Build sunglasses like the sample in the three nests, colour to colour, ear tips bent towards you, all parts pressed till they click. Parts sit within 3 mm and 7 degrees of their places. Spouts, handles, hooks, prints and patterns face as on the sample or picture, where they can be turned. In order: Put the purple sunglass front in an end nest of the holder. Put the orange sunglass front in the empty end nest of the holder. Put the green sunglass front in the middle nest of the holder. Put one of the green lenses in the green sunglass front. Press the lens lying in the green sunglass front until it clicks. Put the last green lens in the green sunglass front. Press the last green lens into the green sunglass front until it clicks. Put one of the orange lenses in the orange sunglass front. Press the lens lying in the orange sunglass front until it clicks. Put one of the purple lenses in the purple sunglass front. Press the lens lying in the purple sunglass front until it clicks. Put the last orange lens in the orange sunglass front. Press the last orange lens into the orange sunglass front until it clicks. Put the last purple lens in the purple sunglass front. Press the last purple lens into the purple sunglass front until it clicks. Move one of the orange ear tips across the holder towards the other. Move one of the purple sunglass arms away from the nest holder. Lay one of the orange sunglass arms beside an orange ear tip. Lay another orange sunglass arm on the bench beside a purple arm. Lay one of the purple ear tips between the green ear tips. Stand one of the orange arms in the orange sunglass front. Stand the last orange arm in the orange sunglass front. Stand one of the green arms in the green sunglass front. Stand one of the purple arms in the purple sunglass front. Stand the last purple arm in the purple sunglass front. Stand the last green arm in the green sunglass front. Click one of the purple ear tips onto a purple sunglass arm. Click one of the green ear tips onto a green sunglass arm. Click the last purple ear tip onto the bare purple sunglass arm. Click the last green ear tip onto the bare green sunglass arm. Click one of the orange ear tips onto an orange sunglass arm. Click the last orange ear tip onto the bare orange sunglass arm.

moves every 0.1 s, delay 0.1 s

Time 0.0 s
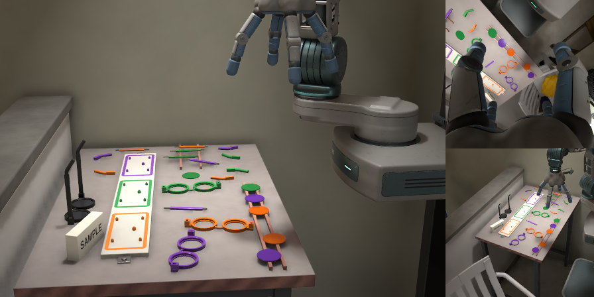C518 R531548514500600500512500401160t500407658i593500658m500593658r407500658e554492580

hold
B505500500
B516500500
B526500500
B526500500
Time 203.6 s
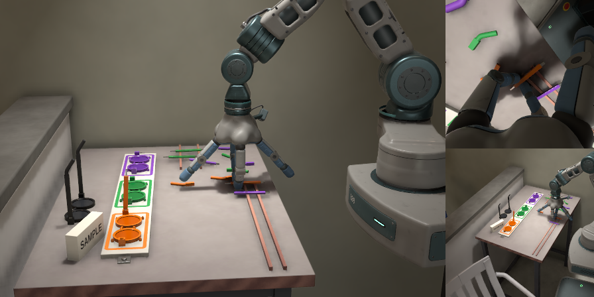C518 R511622561500600500510500401005t500488657i619500642m500512658r379500641e564507557

hold
R500491499t500503499i500500499r501500501
R498484495500500501500i502500498
R494485482500500503500
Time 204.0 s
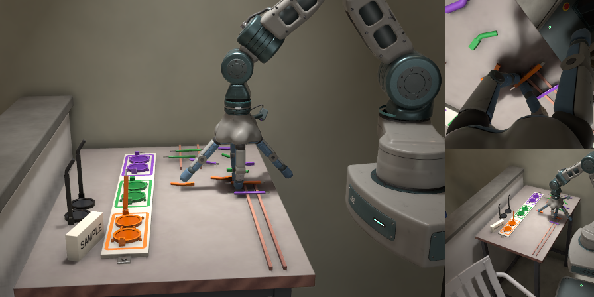C518 R511619561500600500510500401005t500488658i617500644m500512658r380500642e566506556

R489491466499500504500
R484496452499500505500
R481498444499501506500
R482500445499501507500
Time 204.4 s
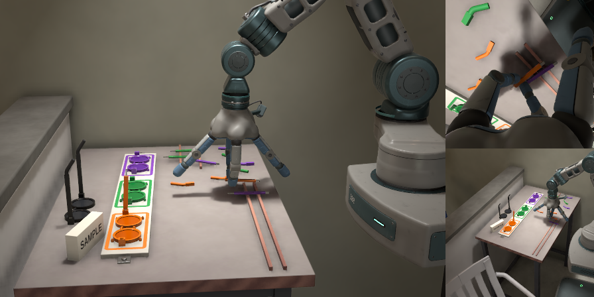C518 R506616546494600499510500400005t500488658i619500643m500512658r380500642e564504550

R484501452499501506500
R490506468499500504500e494506487
R495512482500500502500
R500513494
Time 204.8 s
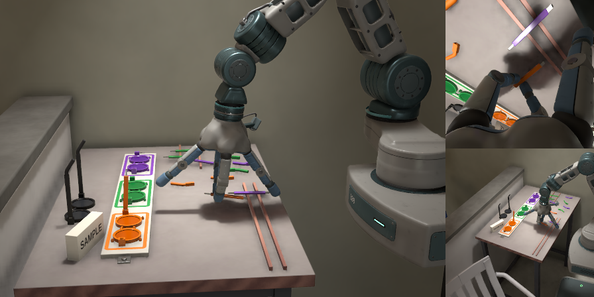C518 R500618528487599499509500400005t500488658i619500643m500512658r381500642e561506544

R503512499500500501500
R505508501
R507502501
R505496500500500498500
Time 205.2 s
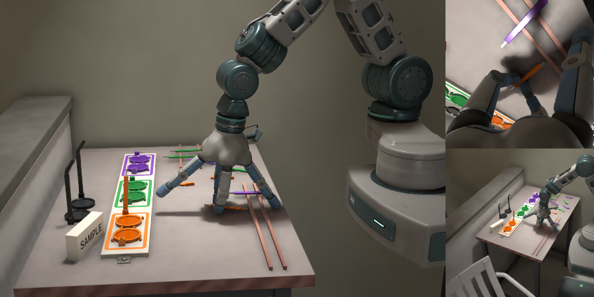C518 R501621527485599499509500400005t500488658i619500643m500512658r381500642e561507543

R503491500500500495500
R503487500500500494500
R504487501500500494500
R506488501501500494500
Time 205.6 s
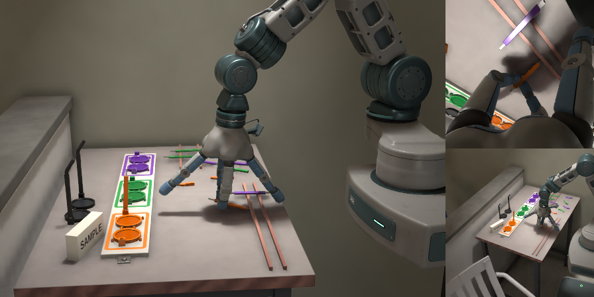C518 R503617528491600499509500400005t500488658i619500643m500512658r381500642e561505544

R506489501501500494500
R507489500501500494500
R508490501500500494500
R509492501500500494500
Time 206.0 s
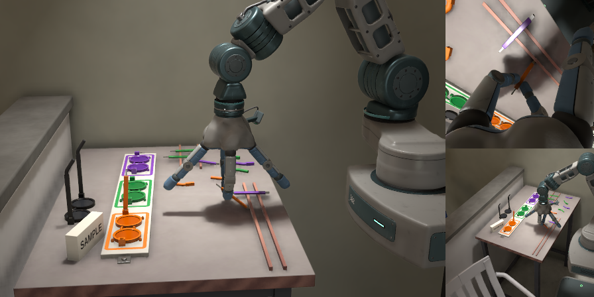C518 R506613528500600500509500400005t500488658i619500643m500512658r381500642e561504545

R509493501501500494500
R510494501501500494500
R511494501500500494500
R512495501500500494500
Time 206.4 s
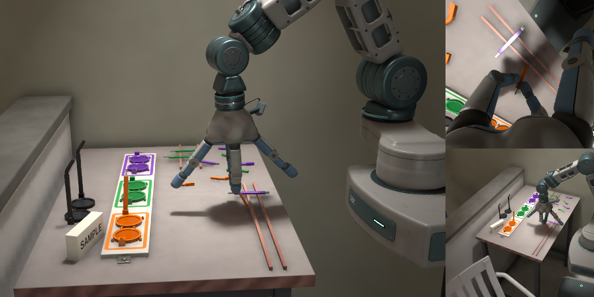C518 R510610528508600501509500400005t500488658i619500643m500512658r381500642e562504546

R511496501501500495500
R506494500501500496500
R501490499500500498500
R497487499
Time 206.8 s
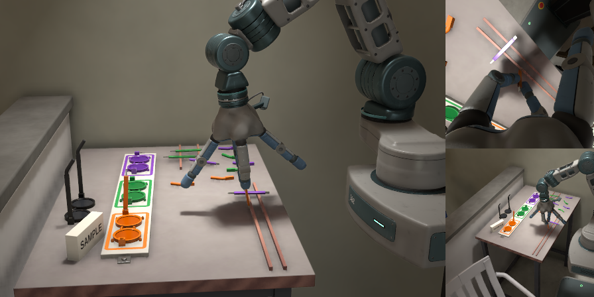C518 R514607529514599502509500400005t500488658i619500643m500512658r381500642e562503546

R496485500
R497490500
R498496500
R499499500
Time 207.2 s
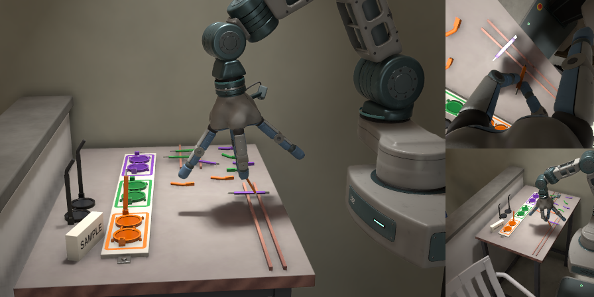C518 R513603528515599501509500400005t500488658i619500643m500512658r381500642e563502546

hold
hold
hold
R495499496500504502500
R489497491500510503500
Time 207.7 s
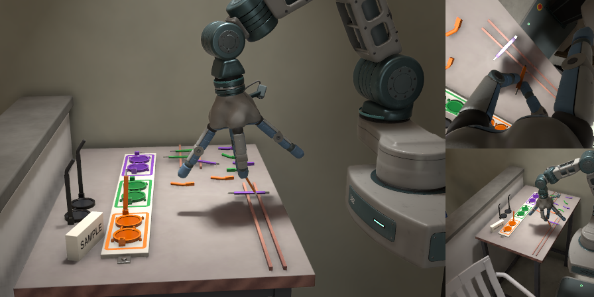C518 R512603528514599501508500400005t500488658i619500643m500512658r381500642e563502546

R481495484500516505500
R474494479500522507500
R469493475501526509500
R467492472502529510500e489506486
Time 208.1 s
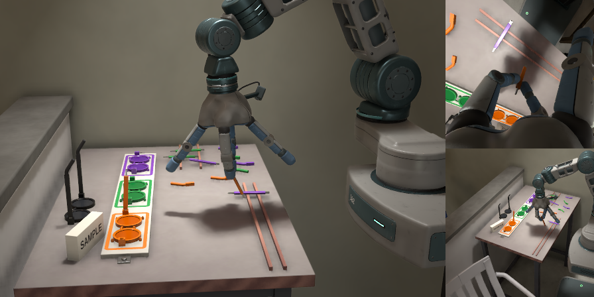C518 R503600521506600499482500402005t500488658i619500643m500512658r381500642e559503544

R467492470503529510500
R467492471504529510500
R465492471505529509500
R465493470506529508500
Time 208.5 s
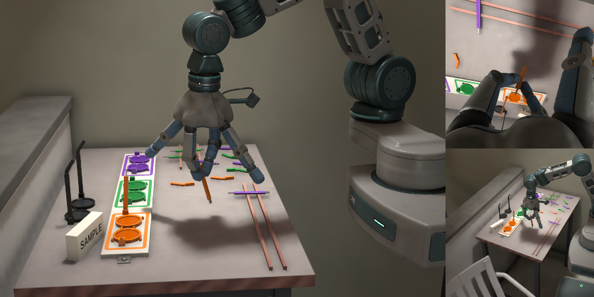C518 R489597510493600504443500418005t500488658i619500643m500512658r381500642e552506535

R465493470507529508500
R465492470508529508500
R464492470508530507500
R464493470509529505500
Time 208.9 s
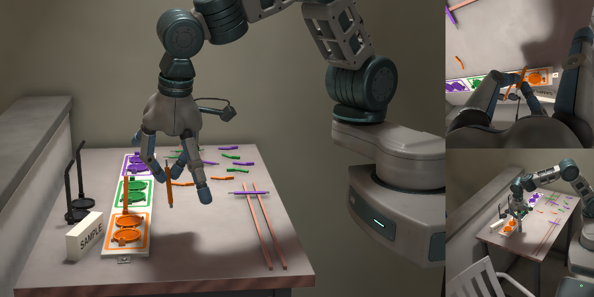C518 R474594498488598518414499448005t500488658i619500643m500512658r381500642e537511518

R466494472509527504500
R470495474509524503500
R478496481507518502500
R486498487505512501500
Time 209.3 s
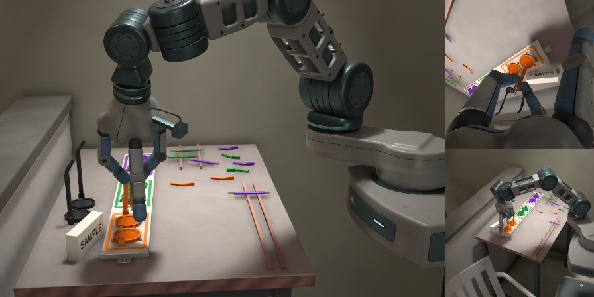C518 R461591487493594533401498483005t500488658i619500643m500512658r381500642e520517494

R493498494504507501500
R497499497
R499500498501501500500
R499500500
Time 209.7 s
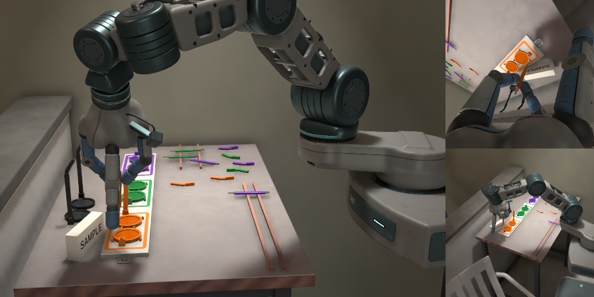C518 R458590484495593537400498492005t500488658i619500643m500512658r381500642e517518486

hold
hold
hold
R500510500501499499500
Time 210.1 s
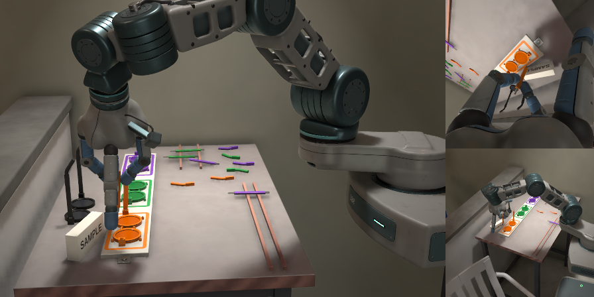C518 R458590484496593537400498492005t500488658i619500643m500512658r381500642e516518486

R500520500502498498500
R500525500502498497500
R500522499502498497500
R500517500
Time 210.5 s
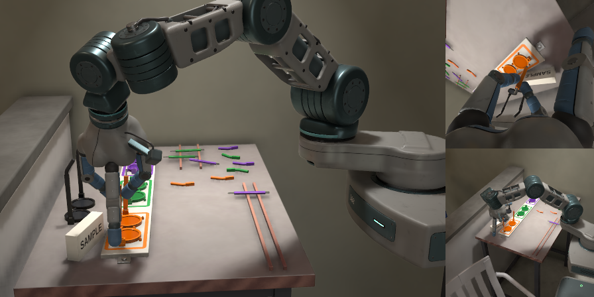C518 R458599484498592540401502490005t500488658i619500643m500513658r381500642e514523485

R500511499
R500507501
R500506500
R500506500
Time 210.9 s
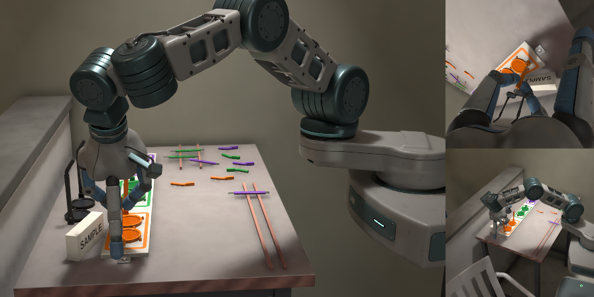C518 R458603484498592540401503489005t500488658i619500643m500513658r381500642e514525486

R500505500
R500504500
hold
hold
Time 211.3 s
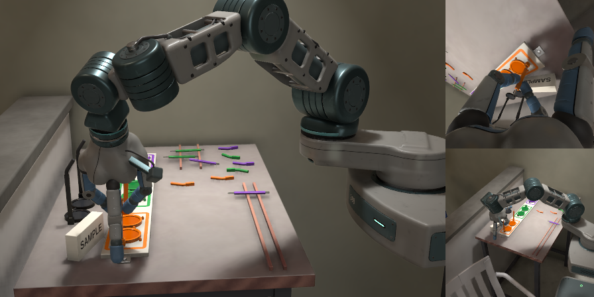C518 R458604484498592540401502489005t500488658i619500643m500512658r381500642e514526486

hold
R500494501
R500486501
R500480500
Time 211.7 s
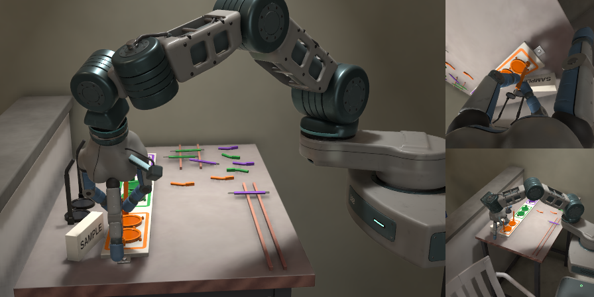C518 R458602484498592540401503489005t500488658i619500643m500513658r381500642e514524486

R500478500
R500480500
R500484500
R500489500
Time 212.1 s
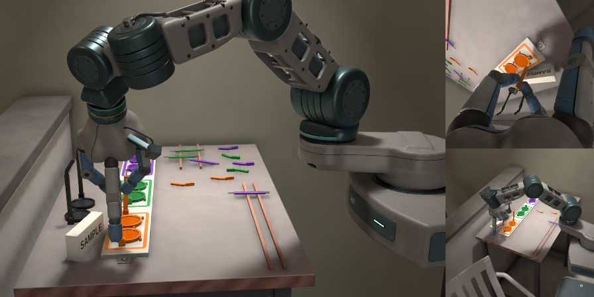C518 R458593484498592539401503489005t500488658i619500643m500513658r381500642e515519483

R500494500
hold
R500499500
hold
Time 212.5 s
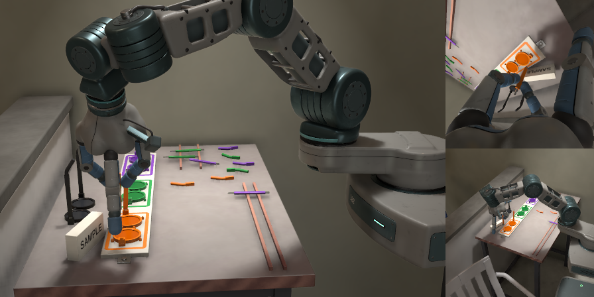C518 R458592484498592540401503489005t500488658i619500643m500513658r381500642e515519482

hold
hold
R500510500500500499500
R501519500
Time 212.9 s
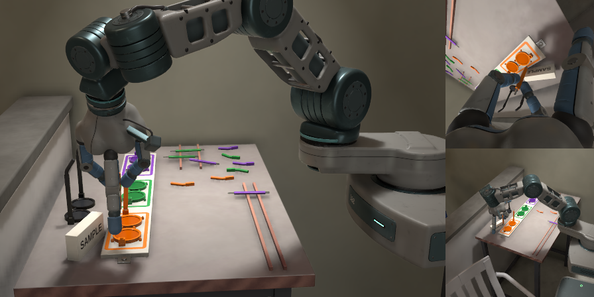C518 R458593484498592540401503489005t500488658i619500643m500513658r381500642e515519482

R500523501500501499500
R500520501
R500515499
R500510500500500500500
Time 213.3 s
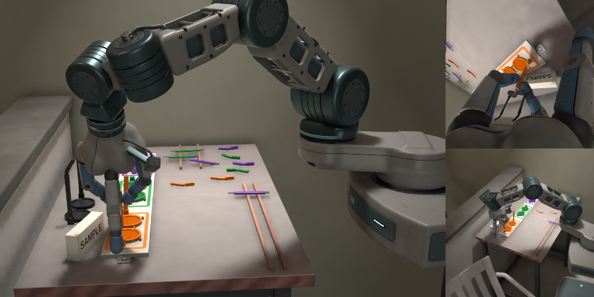C518 R458601484500592540401504490005t500488658i619500643m500513658r381500642e514524485

R500506500t500502499m500494497
R500506500
R500505500
R500505500
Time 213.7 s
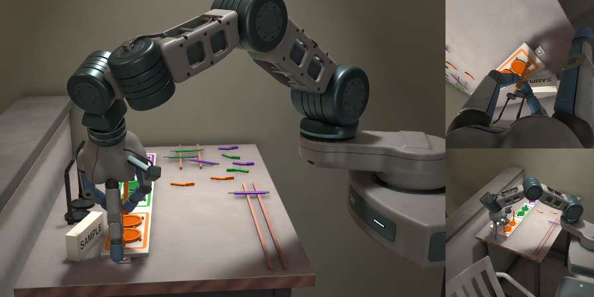C518 R458604484500591540401504490005t500488658i619500643m500512658r381500642e513525485

hold
hold
hold
R500500500
hold
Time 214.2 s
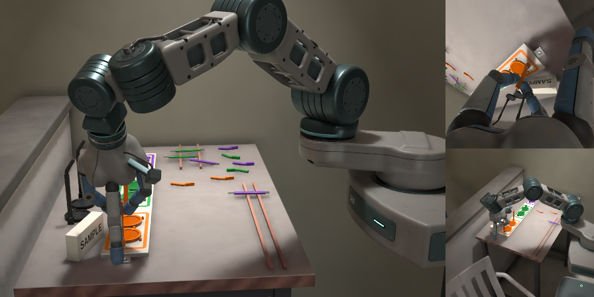C518 R458605484500592540401504490005t500488658i619500643m500512658r381500642e513525486

Rt500501500m500497499
Rt500499500m500501500
Rt500498500m500502500
Rt500496500m500504500
Rt500493499i501500499m500507499r499500499
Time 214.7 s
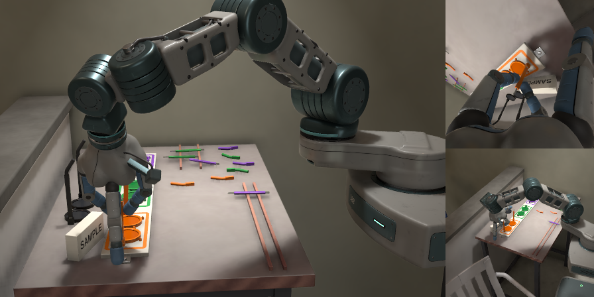C518 R458605484500592540401504490008t500486658i619500643m500514658r381500642e513525486

Rt500495499i503500497m500505499r497500497
Ri504500497r496500497
Ri504500497
Rr498500498
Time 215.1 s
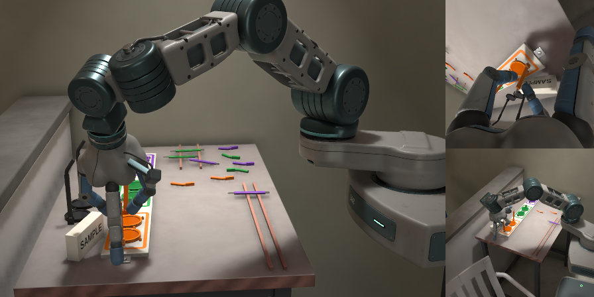C518 R458605484500592540401504490019t500481657i622500640m500519657r378500640e513525486

hold
R500497497i501500499r499500499
R501491492r499500499
R501488489t500501500
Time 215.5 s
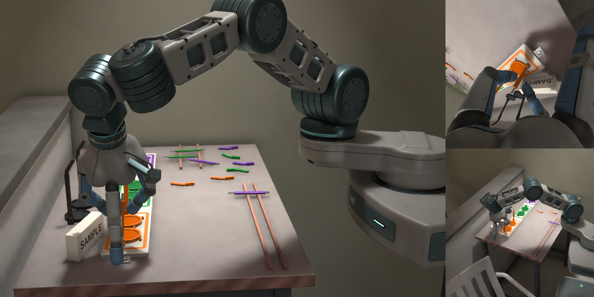C518 R458604483500592540401504490019t500481657i623500639m500519657r377500639e513525484

R502487489
R501490492
R500494495
R500497498
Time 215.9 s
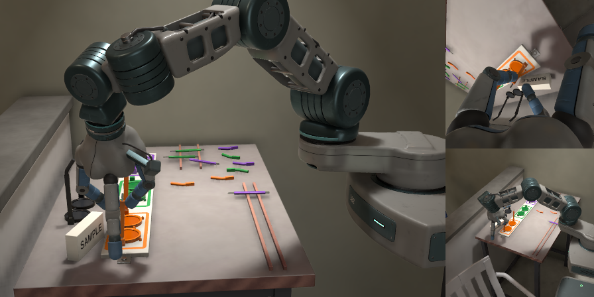C518 R459599479500592540401504490018t500482657i624500639m500519657r376500638e514523480

hold
hold
hold
hold
R500500499
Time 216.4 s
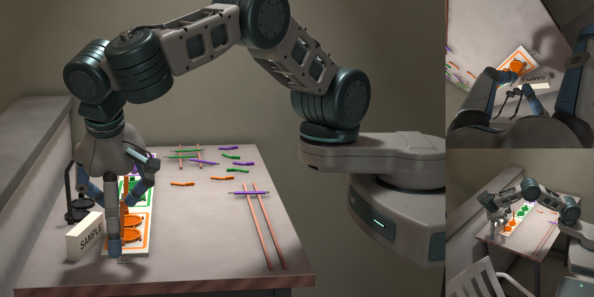C518 R459599479500592540401504490018t500482657i624500639m500519657r376500638e514523480

hold
hold
hold
R513500502499496500500
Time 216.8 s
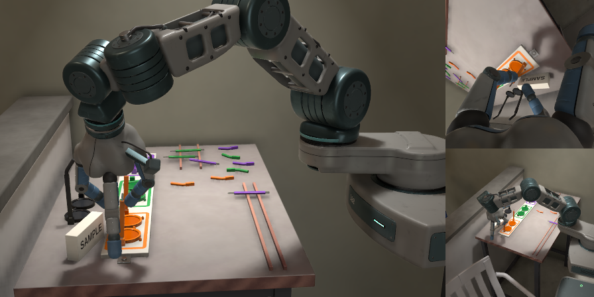C518 R459599479500592540401504490018t500482657i624500639m500519657r376500638e514523479

R527500505498491500500
R540499516496486500500e539475553
R545500525495481499500e546467562
R539503540493478498500e545468570
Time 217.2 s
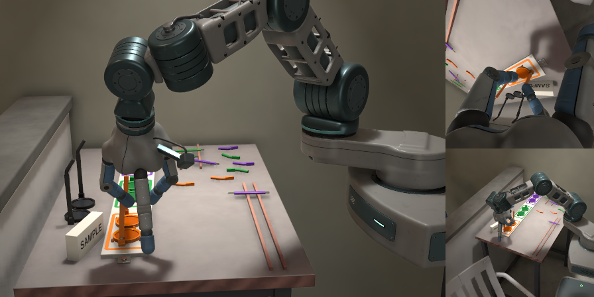C518 R472599484492593536404503471018t500482657i624500639m500519657r376500638e528514498

R527504554493476497500e540475571
R514505564493477496500
R506506566494478496500
R500506565494479496500
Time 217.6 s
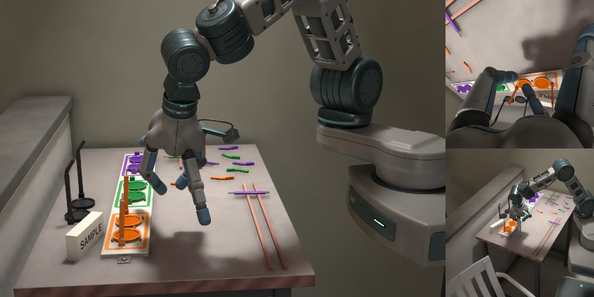C518 R480602508486596524419503441018t500482657i624500638m500519657r376500638e542505524

R496505565495480496500
R494505566496481496500
R494506566496481496500
R494506566496481497500
